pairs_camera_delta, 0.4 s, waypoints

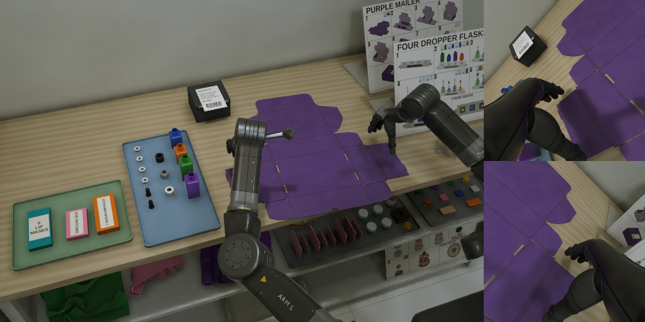R 422 -64 1380, 3 77 63, -31 -60 74, 96, tips 15 -12 123, 21 106 124, 4 106 125, -13 107 122, -28 104 102. L 17 16 1282, 1 77 64, 18 63 -75, 96, tips 15 12 123, 21 -106 124, 4 -106 125, -13 -107 122, -28 -104 102. Base. Camera 1838, 2 -68 -73

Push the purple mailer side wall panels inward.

R: position x=+1 y=+5 z=+20 rotation rx=+0.2 ry=+0.0 rz=+0.0 thumb thumb_x=+0 thumb_y=+0 thumb_z=+0 index index_x=+0 index_y=+0 index_z=+0 middle middle_x=+0 middle_y=+0 middle_z=+0 ring ring_x=+0 ring_y=+0 ring_z=+0 little little_x=+0 little_y=+0 little_z=+0 | L: position x=+5 y=-10 z=+49 rotation rx=-0.8 ry=+1.2 rz=+1.5 | base forward=+0 left=+0 turn_left=+0.0
